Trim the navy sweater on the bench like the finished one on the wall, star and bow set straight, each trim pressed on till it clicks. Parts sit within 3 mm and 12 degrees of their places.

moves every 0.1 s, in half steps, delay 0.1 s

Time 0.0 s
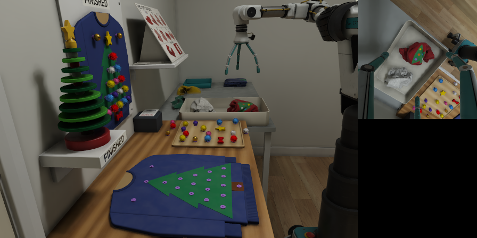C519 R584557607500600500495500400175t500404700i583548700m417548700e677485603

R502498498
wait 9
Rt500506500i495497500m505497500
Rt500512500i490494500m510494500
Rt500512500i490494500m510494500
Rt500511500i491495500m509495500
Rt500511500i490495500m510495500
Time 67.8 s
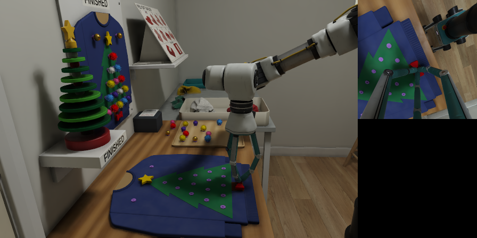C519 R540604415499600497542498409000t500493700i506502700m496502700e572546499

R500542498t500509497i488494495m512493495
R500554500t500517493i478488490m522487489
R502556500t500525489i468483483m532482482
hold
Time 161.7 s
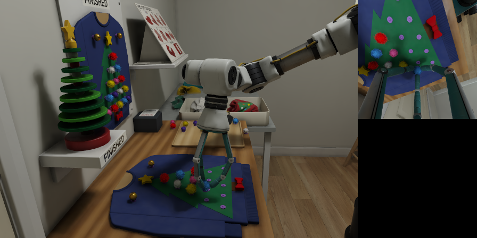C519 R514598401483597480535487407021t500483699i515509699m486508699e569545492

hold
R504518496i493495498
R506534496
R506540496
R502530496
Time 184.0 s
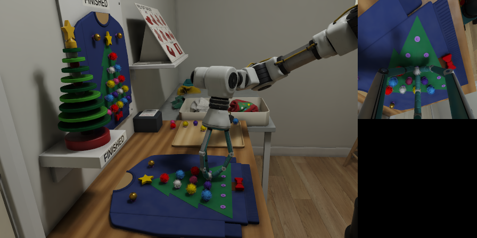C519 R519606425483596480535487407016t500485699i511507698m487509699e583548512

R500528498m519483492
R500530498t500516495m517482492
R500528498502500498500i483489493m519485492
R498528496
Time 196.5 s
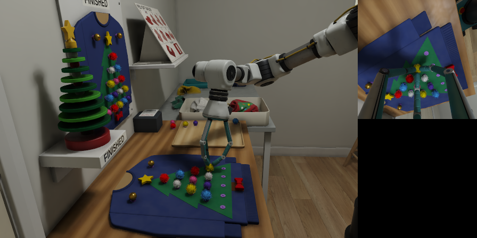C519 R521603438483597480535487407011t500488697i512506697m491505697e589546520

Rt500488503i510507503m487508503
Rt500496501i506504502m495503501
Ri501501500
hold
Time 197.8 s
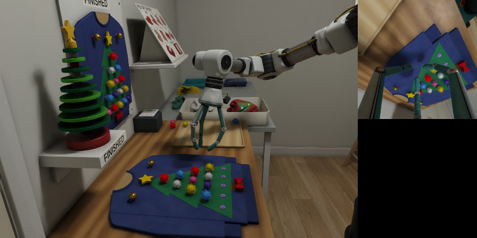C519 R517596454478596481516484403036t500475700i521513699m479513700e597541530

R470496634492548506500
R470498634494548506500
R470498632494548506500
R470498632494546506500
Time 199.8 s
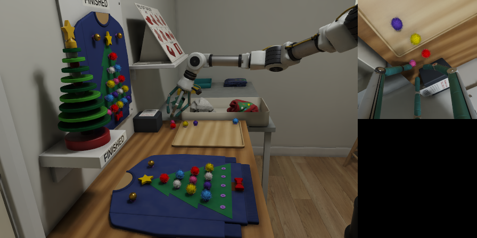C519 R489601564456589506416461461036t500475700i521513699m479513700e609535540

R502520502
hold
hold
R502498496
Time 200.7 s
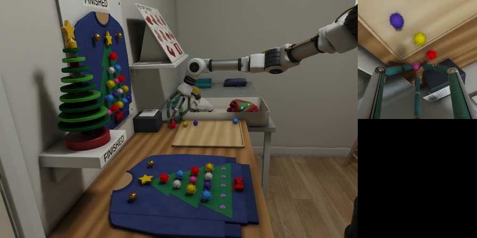C519 R489606565455589508415461464036t500475700i521512699m479512700e609537539

R506516494t500503500i499499500m502499500
R504516496t500505500i496498500m504498500
R502514496t500505500m504498500
Rt500505500i496498500
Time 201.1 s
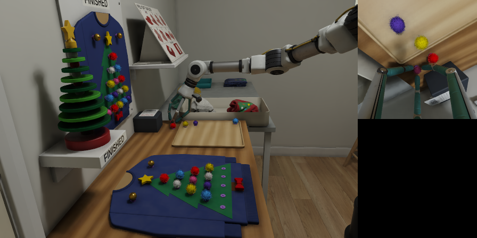C519 R489609565455589508415461464025t500482700i517510699m483510700e610538539

Rt500504500i496498500m504498500
Ri501500500m499500500
Rt500504498i496497498m505497498
Rt500507497i490494496m511493496
Rt500508497i488493496m512493496
R502484496t500507498
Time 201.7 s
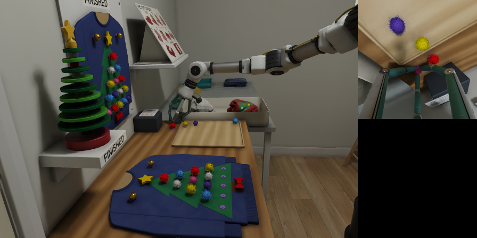C519 R489610565455589508415461464018t500486699i514509699m486509699e610538539

R502460496i490494497
R505434480500494500500
R513418453500488500500
R519424419500478500500
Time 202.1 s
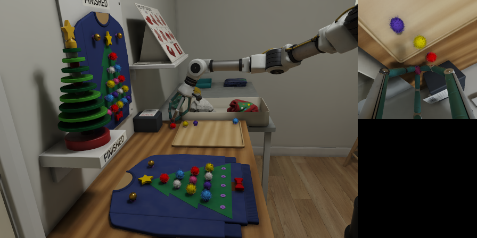C519 R489606564455589508416461463016t500487699i513508699m487508699e610537540

R525444389500470500500
R528468371500466500500
R530486362500464500500
R531492358498462500500
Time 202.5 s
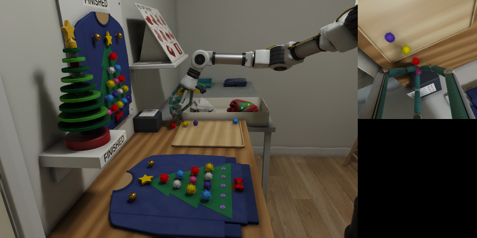C519 R493596548454589502422461451016t500487699i513507699m487508699e615534543

R531496356498462500500e514504503
R531496356498462498500
R531496358500462498500
R531498356500462500500
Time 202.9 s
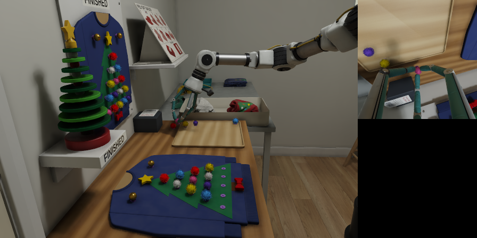C519 R497595525455589492434461436016t500487699i513507699m487508699e618535544

R529498357500462500500
R529498357498462500500i490496497
R529498357498460500500
R529498355498460500500
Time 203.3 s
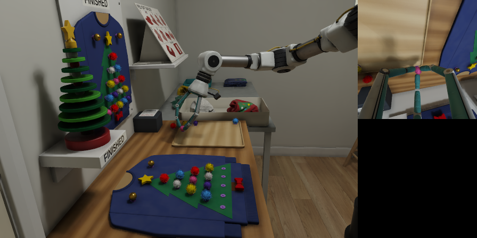C519 R502595501458589483449461424015t500487699i513507699m487508699e617537542

R529498355500462498500
R529498355500462498500
R527496357500462500500
R529498357498462500500
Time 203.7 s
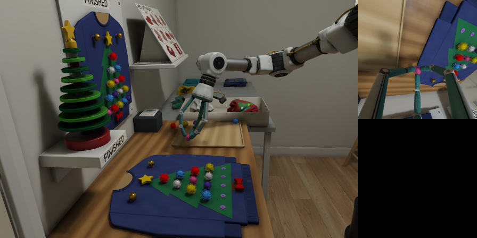C519 R507596477463589474466461414015t500487699i513508699m487508699e611541538

R527496357498462500500
R527496357500462500500
R527498355500462500500
R529498355500462500500
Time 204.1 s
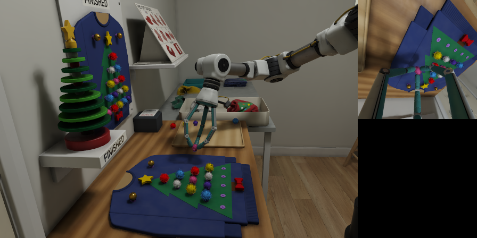C519 R511595457469589467483461410015t500487699i513508699m487508699e603546531

R529498355500462500500
R527496357500462500500
R527498357500462500500e436514432
R527498355500462500500
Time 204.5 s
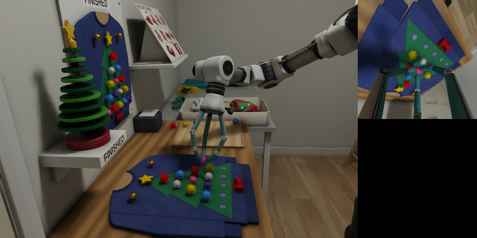C519 R516596430478589461505461408015t500487699i513508699m487508699e593550521

R527500357500462500500
R526502365500466500500
R523504381500470500500
R518512407500476500500
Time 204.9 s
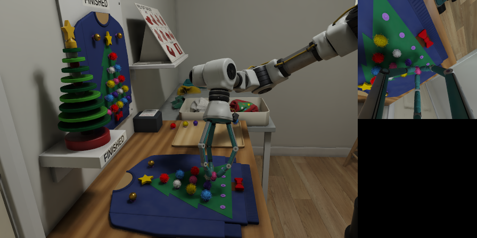C519 R521596407487589457525461411015t500487699i513508699m487508699e582551508

R514518435500482500500
R508520462
hold
hold
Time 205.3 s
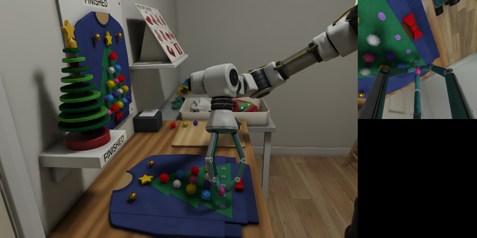C519 R523598395492589456534461414015t500487699i513508699m487508699e577553499

R502500496
hold
hold
R502516498
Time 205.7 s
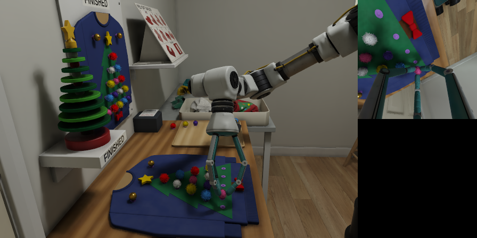C519 R524599393492589456535461415016t500487699i513508699m487508699e577554498

R502532498
R504538498
R504530498
R502522498
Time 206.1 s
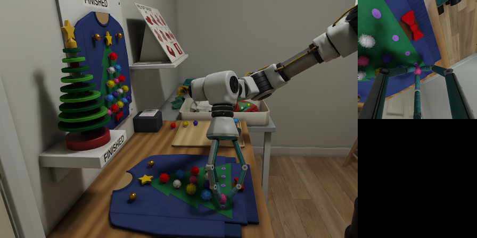C519 R524603393492589456535461415017t500487699i513509699m487508699e578555498

R500516498
hold
hold
hold
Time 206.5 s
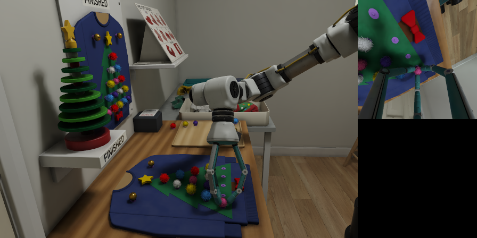C519 R524606393492589455535461415017t500487699i514509699m486508699e579556498

R502512498t500510497i483490493m518491493
R502518498t500514495i478487490m522488490
R502526498
R502532498t500514495
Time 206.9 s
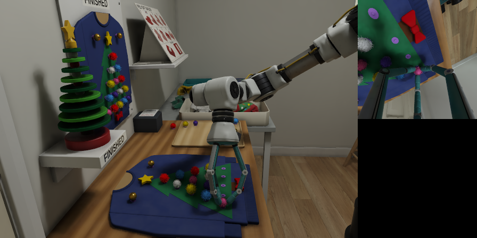C519 R524606393492589455535460415017t500487698i513509699m487508699e579556498

R502532498t500513496i479486491
Rt500514495i480486492m521486492
hold
hold
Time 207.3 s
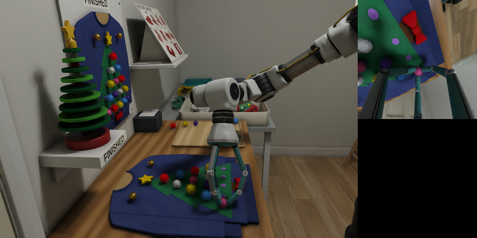C519 R524607394491589454535460415017t500489697i513511698m486510698e580557498

R502514494
R502502494
R502496494
R502492494
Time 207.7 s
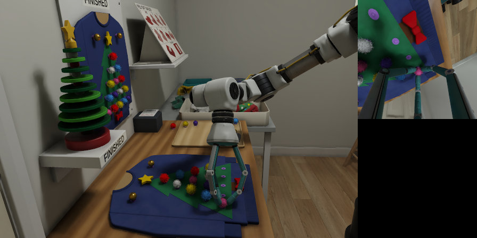C519 R524607394492589455535460415017t500489697i513510698m486510698e580557498

R502492496
Rt500516494m520488492
hold
Ri479489491
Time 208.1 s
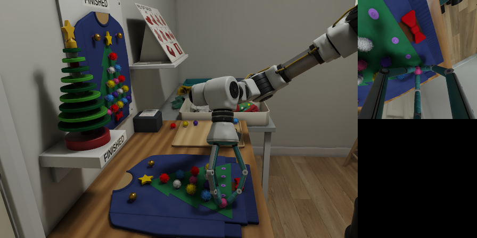C519 R524606393492589456535461415016t500487698i514509699m487508698e579556498

hold
hold
Rt500508497i489494496m510494496
Rt500499500i500499500m500499500
R502476502i501500500m499500500
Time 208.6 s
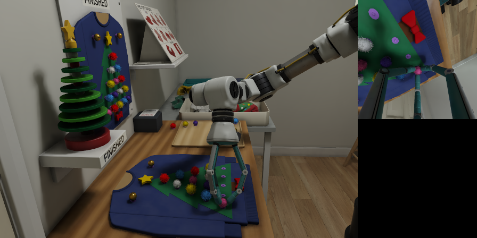C519 R524606393492589456535461415017t500487698i514509699m487508698e579556498

R499454510500502502500
R493440542502508502500t500500499i500501500m499501500
R485442575504516502500t500495500i504503500m496503500
R479458609504522502500t500489501i508504500m492505500
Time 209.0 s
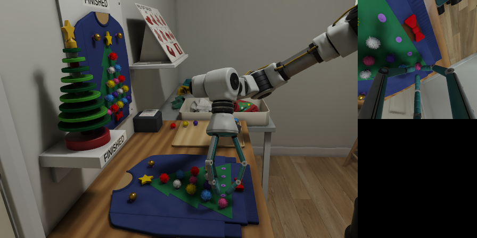C519 R523599397490589456533461414020t500486698i515509699m486509698e579554500

R478476627504526502500t500490502i506503501m493504501
R476488637506528504500t500494501i504502501m495502501
R476496639506528504500
R474496639506528504500t500499500
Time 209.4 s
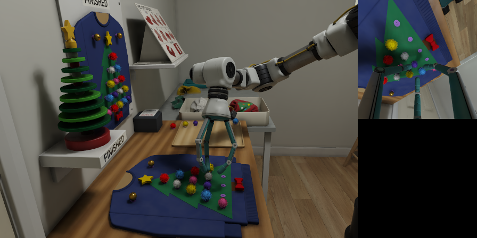C519 R519595418482590460521464409038t500475699i522513700m478513699e585550513

R474498637506528502500
R474496639506528502500
R474498639508528502500
R474498639508528504500
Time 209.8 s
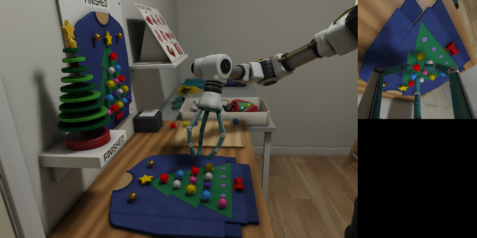C519 R514595439476591465509466406039t500474699i523513700m478513699e594546525

R474498637506528504500
R474498637506528504500
R474498637506528504500
R472496637506528504500
